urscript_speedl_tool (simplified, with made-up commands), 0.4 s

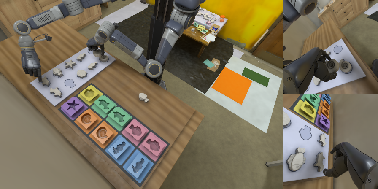R -530 689 545, -22 97 -11, 46 0 -89, 41, tips 15 8 124, 15 85 126, 6 43 74, -10 41 66, -22 39 59. L -228 675 733, 1 100 0, 83 -1 -56, 28, tips 14 -17 124, 15 -75 126, 7 -45 64, -10 -42 57, -22 -41 52. Base. Camera 783, 5 84 53, 100 -6 0

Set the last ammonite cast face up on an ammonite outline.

right: speedl(in_tool([0.000, 0.000, 0.000, 0.00, 0.00, 0.00]), a=5)
right: rq_move(147)
right: set_thumb([0.000, 0.000, 0.000])
right: set_index([0.000, 0.000, 0.000])
right: set_middle([0.000, 0.000, 0.000])
right: set_ring([0.000, 0.000, 0.000])
right: set_little([0.000, 0.000, 0.000])
left: speedl(in_tool([0.048, -0.145, 0.011, -0.01, -0.01, 0.71]), a=5)
left: rq_move(222)
left: set_thumb([0.000, 0.000, 0.000])
left: set_index([0.000, 0.000, 0.000])
left: set_middle([0.000, 0.000, 0.000])
left: set_ring([0.000, 0.000, 0.000])
left: set_little([0.000, 0.000, 0.000])
set_base([0.000, 0.000, 0.000])
